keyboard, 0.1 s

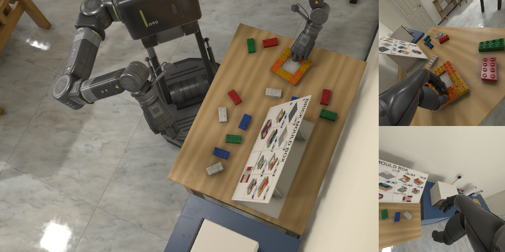R -269 1354 496, 0 100 0, 51 0 -86, 54, tips 15 12 124, 23 81 125, 6 81 125, -10 40 66, -22 39 59. L 198 1757 928, 1 100 2, 63 -2 78, 5, tips 15 -37 124, 23 -56 125, 6 -57 125, -10 -41 65, -22 -39 59. Base. Camera 1801, -14 93 34, 99 15 0

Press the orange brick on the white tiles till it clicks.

R> x1 L> r1 z12 index 0 -2 0
